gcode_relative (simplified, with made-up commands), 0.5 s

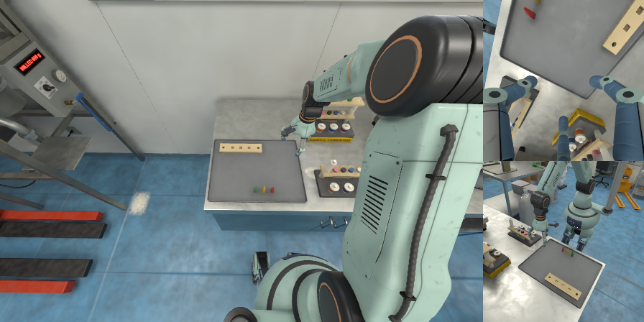R 499 -6 185, 0 0 -100, 100 2 0, 92, tips 0 -54 146, 46 27 147, -46 27 147. Base. Camera 40 212 782, 52 2 -86, 3 -100 0

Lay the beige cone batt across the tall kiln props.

G91 G1 X44.2 Y105.0 Z-1.9 A0.0 B0.0 C0.0 S92.6
